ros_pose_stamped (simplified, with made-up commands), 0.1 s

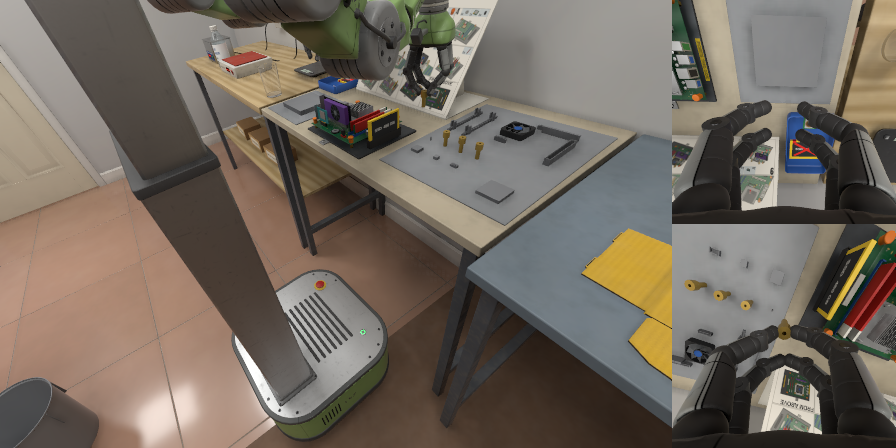R 463 -60 929, 1 0 -100, -35 94 0, 9, tips 18 -12 146, 18 13 146, -18 6 143, -18 -5 143. L 460 398 952, 0 0 -100, 4 100 0, 28, tips 18 22 146, 18 -22 147, -18 -23 147, -18 22 146. Base. Camera -132 -549 1193, 37 65 -66, 80 -59 -13
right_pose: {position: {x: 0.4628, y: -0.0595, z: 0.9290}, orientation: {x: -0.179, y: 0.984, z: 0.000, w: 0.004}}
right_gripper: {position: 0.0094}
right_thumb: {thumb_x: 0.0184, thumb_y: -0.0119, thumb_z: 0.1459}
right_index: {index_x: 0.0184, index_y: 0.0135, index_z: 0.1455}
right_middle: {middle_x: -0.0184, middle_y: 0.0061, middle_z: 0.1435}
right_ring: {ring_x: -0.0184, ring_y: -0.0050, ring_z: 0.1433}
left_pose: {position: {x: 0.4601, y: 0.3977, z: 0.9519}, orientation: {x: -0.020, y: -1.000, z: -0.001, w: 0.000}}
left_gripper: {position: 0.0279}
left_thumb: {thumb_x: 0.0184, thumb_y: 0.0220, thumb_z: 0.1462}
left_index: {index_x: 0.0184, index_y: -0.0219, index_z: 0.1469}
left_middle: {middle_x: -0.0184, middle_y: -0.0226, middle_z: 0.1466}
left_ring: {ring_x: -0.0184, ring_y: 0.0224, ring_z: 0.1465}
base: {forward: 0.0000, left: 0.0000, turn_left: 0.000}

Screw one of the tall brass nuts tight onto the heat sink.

right_pose: {position: {x: 0.4458, y: -0.0191, z: 0.9328}, orientation: {x: -0.169, y: 0.986, z: -0.001, w: 0.001}}
right_gripper: {position: 0.0000}
right_thumb: {thumb_x: 0.0184, thumb_y: 0.0007, thumb_z: 0.1401}
right_index: {index_x: 0.0184, index_y: -0.0044, index_z: 0.1380}
right_middle: {middle_x: -0.0184, middle_y: -0.0051, middle_z: 0.1384}
right_ring: {ring_x: -0.0184, ring_y: 0.0066, ring_z: 0.1374}
left_pose: {position: {x: 0.4599, y: 0.3981, z: 0.9520}, orientation: {x: -0.020, y: -1.000, z: -0.001, w: 0.000}}
left_gripper: {position: 0.0278}
left_index: {index_x: 0.0184, index_y: -0.0213, index_z: 0.1468}
left_middle: {middle_x: -0.0184, middle_y: -0.0227, middle_z: 0.1466}
left_ring: {ring_x: -0.0184, ring_y: 0.0225, ring_z: 0.1464}
base: {forward: -0.0001, left: 0.0000, turn_left: 0.000}
